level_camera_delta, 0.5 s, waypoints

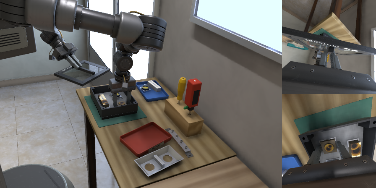R -49 629 983, 0 100 0, -92 0 -40, 52. L -276 536 1154, 70 58 -41, 50 1 86, 11. Base. Camera 658, 3 50 86, 100 -6 0

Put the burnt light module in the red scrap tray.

R499500499500500500489 L500499500500500499489 B500500500
